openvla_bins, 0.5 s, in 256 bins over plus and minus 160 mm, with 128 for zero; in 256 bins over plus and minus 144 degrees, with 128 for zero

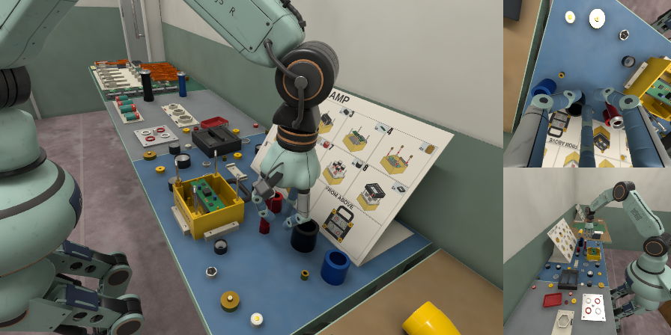R 55 87 501, -8 83 55, -48 -51 71, 21, tips 0 -19 147, 16 10 147, -16 9 146. Base. Camera 459, 5 -84 -53

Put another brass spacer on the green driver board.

160 188 137 128 127 127 38 128 128 128 128 128 128 128 128 128 128 128 128
